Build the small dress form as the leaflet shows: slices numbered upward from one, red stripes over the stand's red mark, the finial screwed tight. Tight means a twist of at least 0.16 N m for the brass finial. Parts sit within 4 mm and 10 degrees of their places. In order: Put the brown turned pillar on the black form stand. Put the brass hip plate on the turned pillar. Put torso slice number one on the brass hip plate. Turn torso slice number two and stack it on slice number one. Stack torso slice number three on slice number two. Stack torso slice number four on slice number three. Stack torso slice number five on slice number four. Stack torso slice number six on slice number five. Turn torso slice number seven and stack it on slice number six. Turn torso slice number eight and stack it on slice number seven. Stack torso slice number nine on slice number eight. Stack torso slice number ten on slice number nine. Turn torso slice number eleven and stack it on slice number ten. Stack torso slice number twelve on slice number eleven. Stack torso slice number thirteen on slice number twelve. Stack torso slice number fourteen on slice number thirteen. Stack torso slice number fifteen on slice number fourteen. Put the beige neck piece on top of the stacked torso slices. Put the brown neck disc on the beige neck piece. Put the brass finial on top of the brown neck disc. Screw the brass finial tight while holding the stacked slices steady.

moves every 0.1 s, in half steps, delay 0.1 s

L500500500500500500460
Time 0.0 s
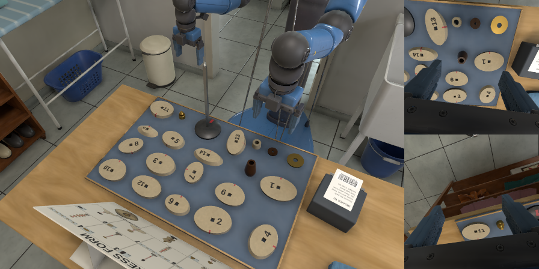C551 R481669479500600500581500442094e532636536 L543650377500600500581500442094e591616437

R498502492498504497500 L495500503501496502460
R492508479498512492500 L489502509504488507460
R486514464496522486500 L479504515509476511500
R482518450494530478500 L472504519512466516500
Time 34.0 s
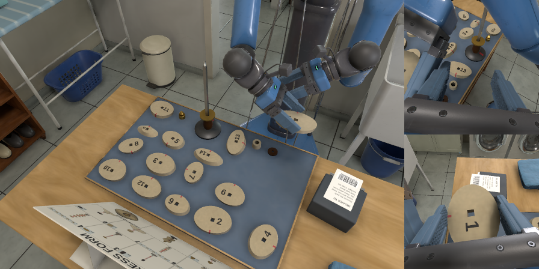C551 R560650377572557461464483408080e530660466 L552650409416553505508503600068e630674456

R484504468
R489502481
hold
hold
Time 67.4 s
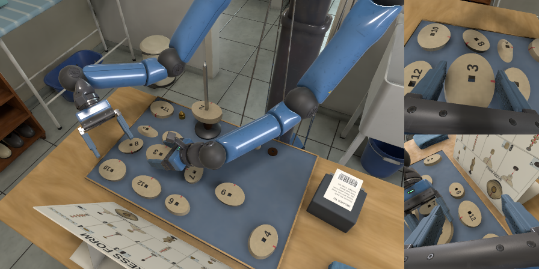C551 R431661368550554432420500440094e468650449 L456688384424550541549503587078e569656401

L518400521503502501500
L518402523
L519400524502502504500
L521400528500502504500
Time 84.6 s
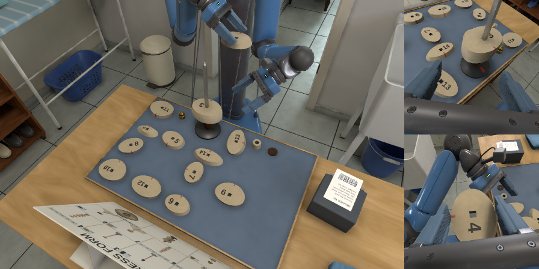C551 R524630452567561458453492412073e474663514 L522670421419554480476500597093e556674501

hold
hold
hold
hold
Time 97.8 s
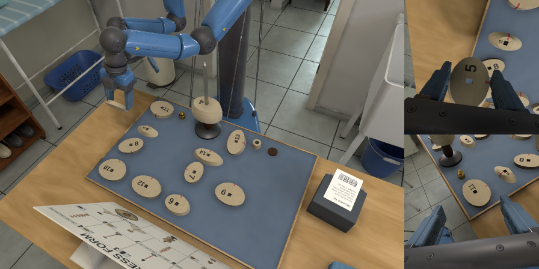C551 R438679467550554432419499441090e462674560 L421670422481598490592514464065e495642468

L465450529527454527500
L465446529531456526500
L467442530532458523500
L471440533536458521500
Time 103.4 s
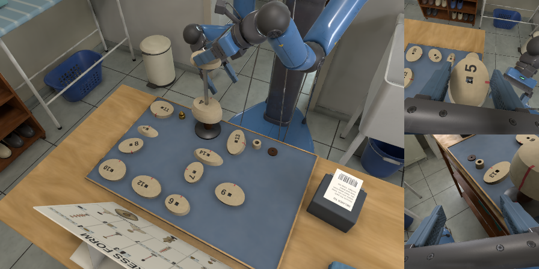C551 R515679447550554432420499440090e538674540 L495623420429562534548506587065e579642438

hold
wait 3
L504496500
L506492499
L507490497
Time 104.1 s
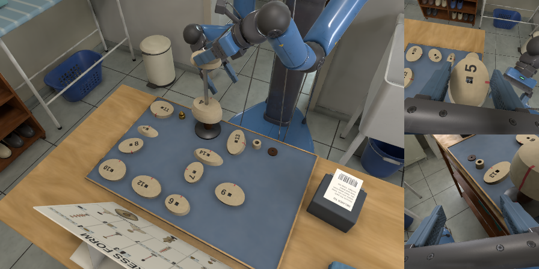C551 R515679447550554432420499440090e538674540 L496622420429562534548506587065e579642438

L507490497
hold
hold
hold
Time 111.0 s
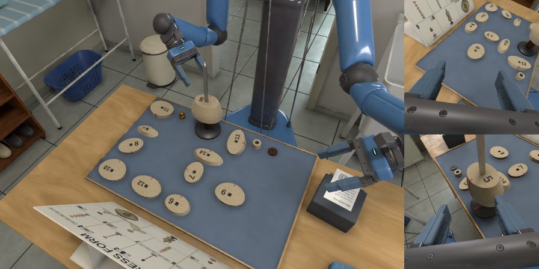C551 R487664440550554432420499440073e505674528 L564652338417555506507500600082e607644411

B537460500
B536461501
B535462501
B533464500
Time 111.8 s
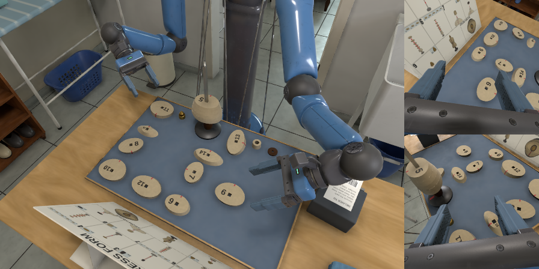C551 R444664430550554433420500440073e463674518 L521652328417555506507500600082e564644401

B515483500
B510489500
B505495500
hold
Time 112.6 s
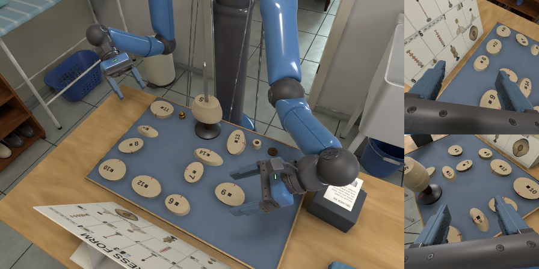C551 R434664427550554432420499440073e452674515 L511652325417555506507500600082e554644398

R498502501
R500510500e500510500 L500510500e500510500
R503526501e500528500 L503526501e500528500
R502540499e500540500 L503542501e500542500
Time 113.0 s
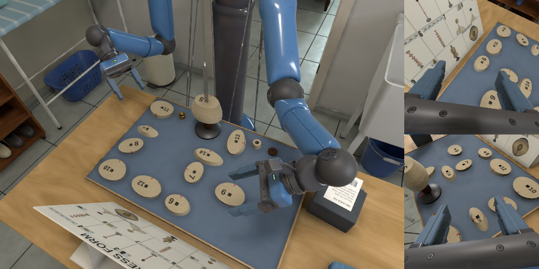C551 R434665427550554432420499440073e452675516 L510653325417555506507500600082e554644398

R500550500e503542503 L500550500e501544502
R497550499e503540503 L497550499e499542503
R498540501e500540500 L498542501e500540500
R501536502e499540498 L501538502e500540500
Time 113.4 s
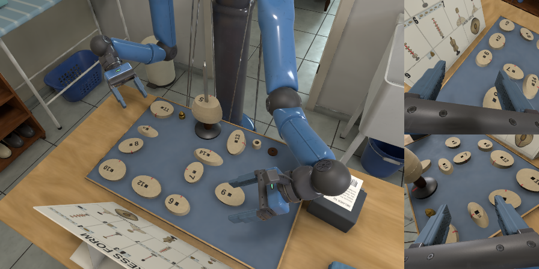C551 R434675427550554433420500440073e453683516 L510663325417555506507500600082e554654398

R501534502e497540499 L503534501e500538500
R500524500e495536493 L500522500e501534497
L500508500
hold
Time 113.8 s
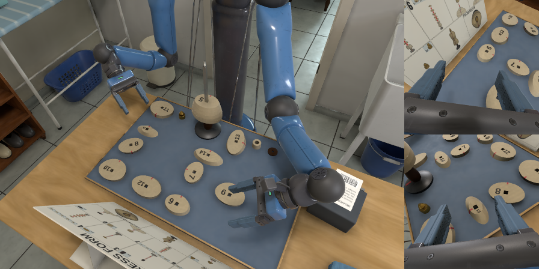C551 R434682427550554432420499440073e452692516 L511671325417555506507500600082e554662398

hold
hold
hold
R505492482498494505500
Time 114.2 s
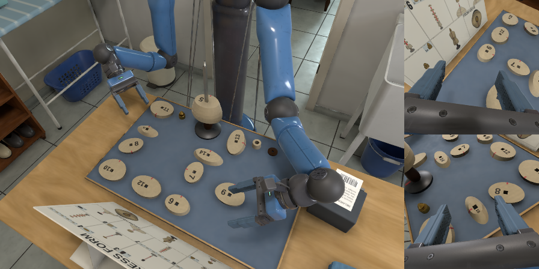C551 R434682427550554432420499440073e452692516 L511671325417555506507500600082e554662398

R511482460495486513500
R518478436492478517500
R525480417492474517500
R530488408492474512500
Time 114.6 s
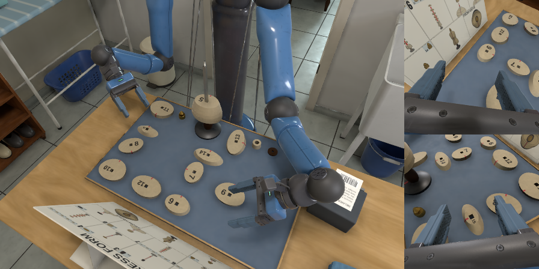C551 R436679419552556435426491433073e447692508 L511671326417555506507500600082e554662398

R534496407494476507500
R536504406496480502500
R538510407500484500500
R542516410501486497500
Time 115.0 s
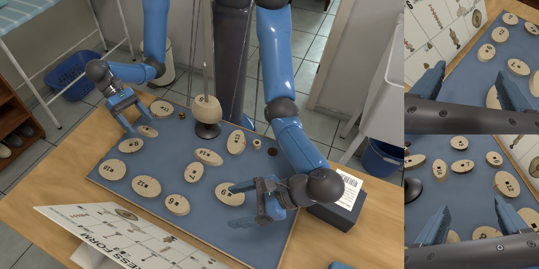C551 R443678399560557444441484421073e440688491 L511671325417555506507500600082e554662398

R544518411503488497500
R547522412505490496500
R548524414504492494500
R549526416504494494500
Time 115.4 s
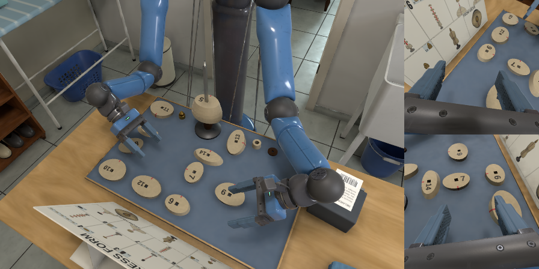C551 R453683379566557452449488415073e439681476 L511671325417555506507500600082e554662398

R550526415505496496500
R551524417507496495500
R551522417507498495500
R549518416
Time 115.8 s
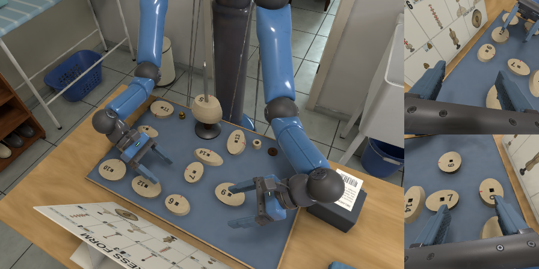C551 R465688360571556458453494412073e441672461 L511671325417555506507500600082e554662398

R545512422502502499500
R530510443
R514508466
R504506483498504501500
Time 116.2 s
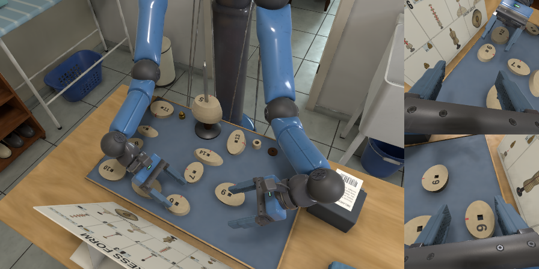C551 R474691344572556459453497412073e444658447 L511671325417555506507500600082e554662398

hold
hold
R498500501
R498504501
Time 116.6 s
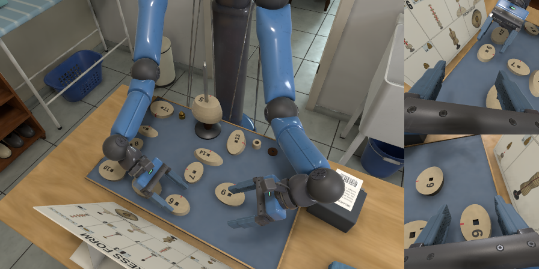C551 R475692342572556458452496413073e444657446 L511671325417555506507500600082e554662398

R496522502503500501500
R495540504
R494542502
R496536502
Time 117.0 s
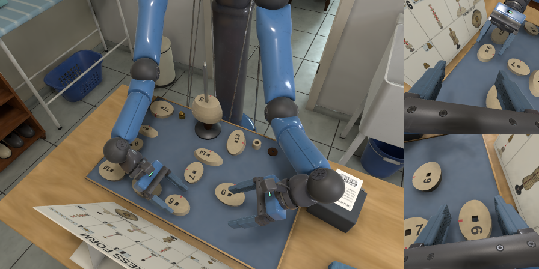C551 R474697342571556458452496412073e444656446 L511671325417555506507500600082e554662398

R500518500
hold
R500500500
R500500500500500500484
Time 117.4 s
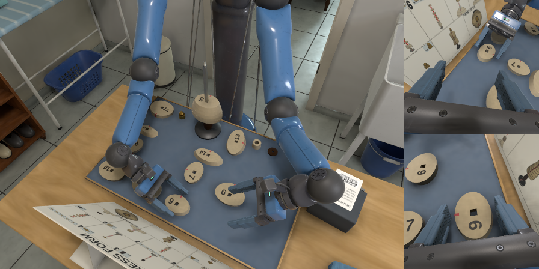C551 R474702342571556458452496412073e443655445 L511671325417555506507500600082e554662398

hold
hold
hold
hold
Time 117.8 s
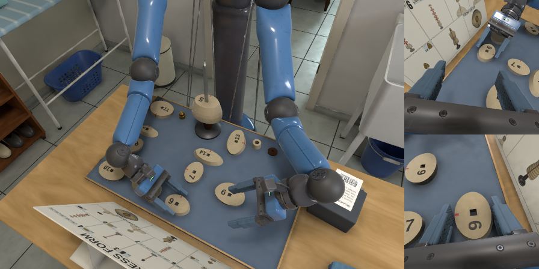C551 R474702342571556458452496413061e443655445 L511671325417555506507500600082e554662398

hold
R501500502500500500494
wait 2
R500498500 L500498500
R500492500e500492500 L500490500e500492500
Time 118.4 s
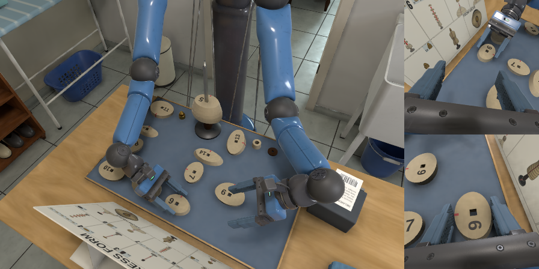C551 R474702342571556458452496413061e443655445 L511671325417555506507500600082e554662398

R500478500e500478500 L500478500e500480500
R499464503e500466500 L501464502e500466500
R499452503e501460502 L501452502e500458500
R501446502e501460502 L501446502e499456498
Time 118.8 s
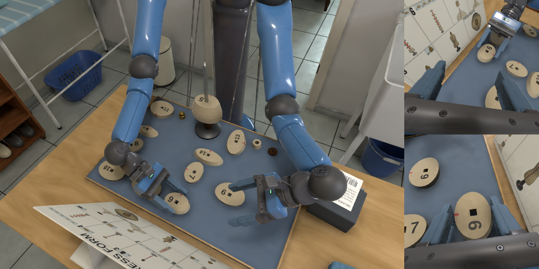C551 R474697342571556458452497412061e443651445 L511666325417555506507500600082e554658398

R500448500e500460500 L500450500e499456498
R500456500e500458500 L500458500e500458500
R500458500e500458500 L498458501e500458500
R500460500e500458500 L498460501e500458500
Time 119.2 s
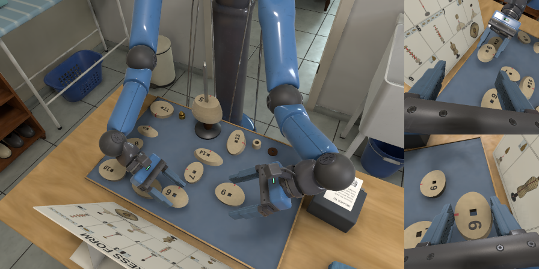C551 R474686342571556458452497413061e443642445 L511655325417555506507500600082e554648398

R501460502e500458500 L500460500e500460500
R501458502e500458500 L501458502e500460500
R500456500e500458500 L501456502e500458500
R500462500e499456498 L500462500e500460500
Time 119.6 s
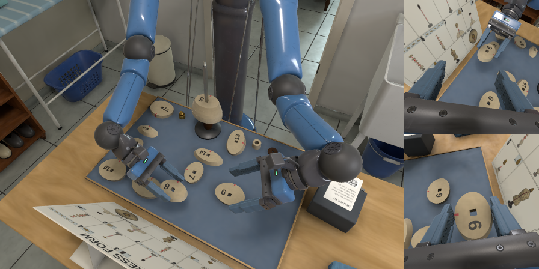C551 R474677342571556458452497412061e443633445 L511646325417555506507500600082e554639398

R500474500e499458498 L500474500e499464503
hold
hold
hold
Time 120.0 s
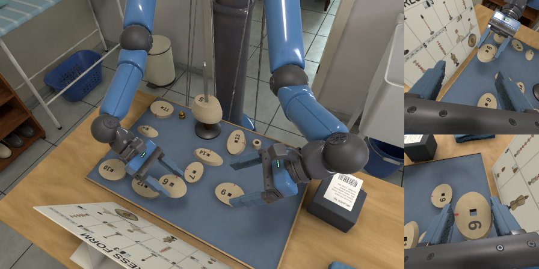C551 R474672342571556458452496412061e443625445 L511641325417555506507500600082e554632398

hold
hold
R503486512502500499500
R509470525
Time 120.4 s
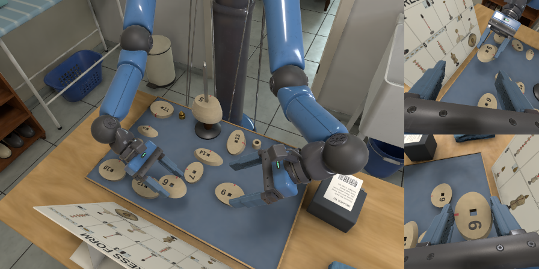C551 R474672342571556458452497413061e443625445 L511641325417555506507500600082e554633398

R517446539501498497500
R526424550
R531416556499498498500
R534418559499496498500
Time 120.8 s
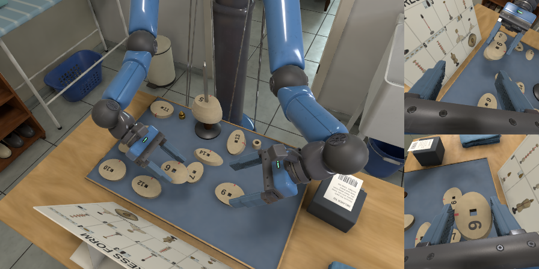C551 R477661350572556459452498412061e445635453 L510641325417555506507500600082e554633398

R535420561498496496500
R535422566
R535428570499498498500
R534432574497496499500
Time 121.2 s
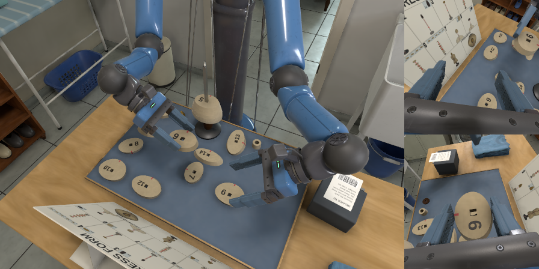C551 R484644363573555459453497412061e449643461 L511641325417555506507500600082e554633398

R533440582
R530446585
R528450590
R525456594
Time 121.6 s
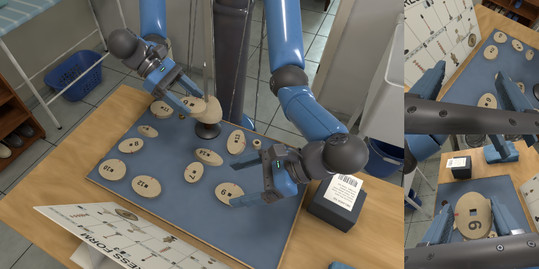C551 R491630381573554459453496412061e451648468 L511641325417555506507500600082e554633398

R522466595501500502500
R521472598
R520482601503500501500
R515490594503500501500
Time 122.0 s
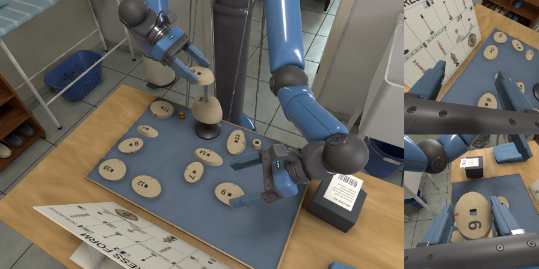C551 R496622402572555458453495412061e454653476 L511641325417555506507500600082e554633398

R509502572503500501500
R505510546503500501500
R502508521
hold
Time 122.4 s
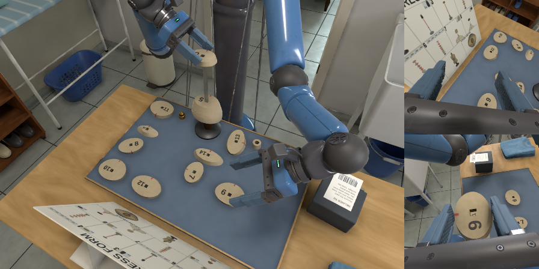C551 R498622418571556458452496412061e455657485 L511641326417555506507500600082e554633398

hold
hold
R504504500
R506508499
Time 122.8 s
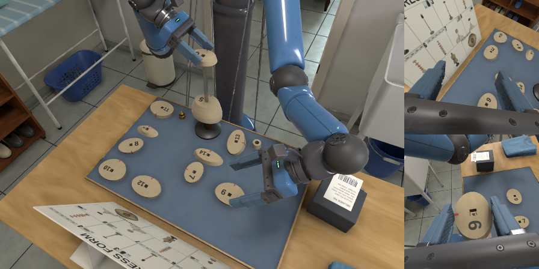C551 R498623418572556459452497412061e455657486 L511641325417555506507500600082e554633398

R506514499
R502522499
R500526500
R500528500
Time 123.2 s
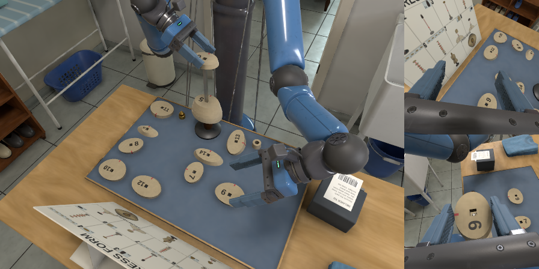C551 R499626418572556459452496412061e455658489 L511641325417555506507500600082e554633398

R501536502
R499548503
R500568500
R500586500
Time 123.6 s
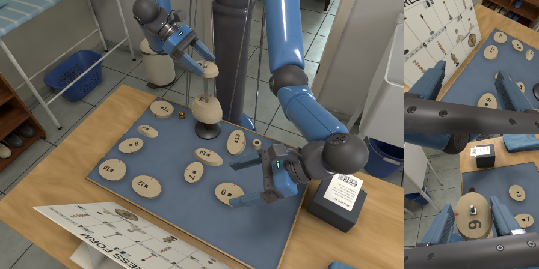C551 R499634418572556459452497412061e455660496 L510641325417555506507500600082e554633398

R501594502
R499592503
R498580501
R498562501
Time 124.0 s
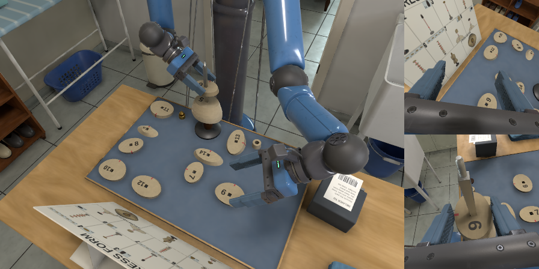C551 R499654418572556459452497412061e455662511 L511641325417555506507500600082e554633398

R500542500
R500526500500500500514
R500512500
hold
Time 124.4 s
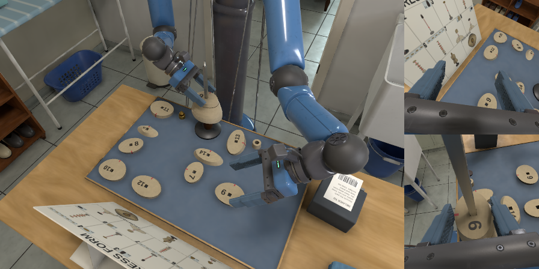C551 R499665418572556459452497412060e454663516 L511641325417555506507500600082e554633398

hold
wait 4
R501498502
hold
hold
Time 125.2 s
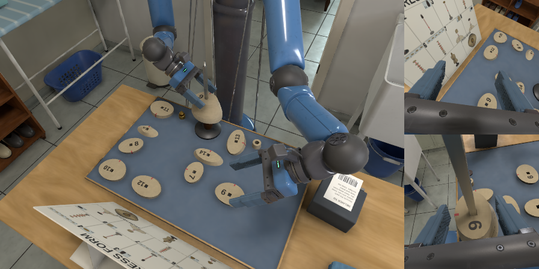C551 R499665418572556459452497412074e454663516 L511641325417555506507500600082e554633398

hold
R484486509
R466472517
R457464516497498503500
R455464506493492509500
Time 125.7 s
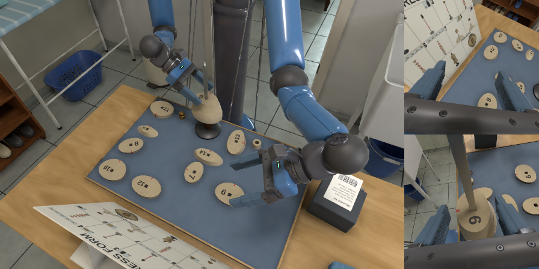C551 R495662420572556459452496412074e454663517 L511641325417555506507500600082e554633398

R451466473481476528500
R450472439469460544495
R459484415462446553500
R472498405462440553500
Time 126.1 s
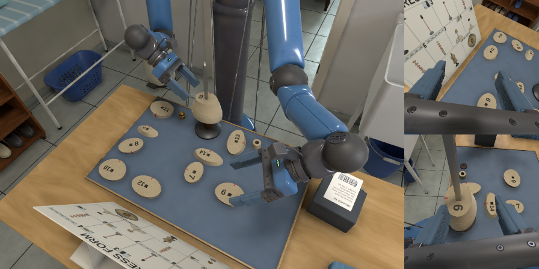C551 R485655415567564462471476407075e453661503 L511640326417555506507500600082e554633398

R491512404467436549500
R507526405471434548500
R518538411477438543500
R527550421484444538500
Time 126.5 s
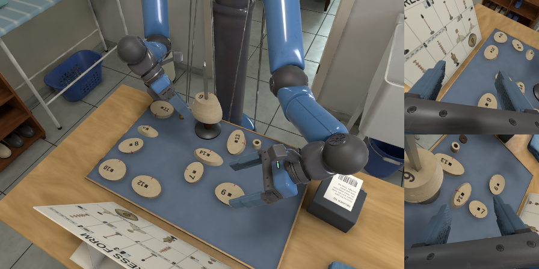C551 R482657394555579474529452417070e452653477 L510641325417555506507500600082e554633398

R530560433489450535500
R526564445495456533500
R521564458498464531500
R515566469500470530500
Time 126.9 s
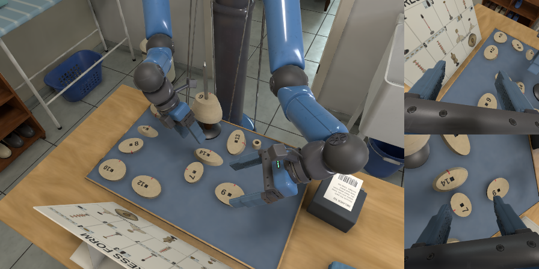C551 R487670379541590487570460441070e458643462 L511641325417555506507500600082e554633398

R508566477503476532500
R498564481505480533500
R487564486505486533500
R479560492505492533500
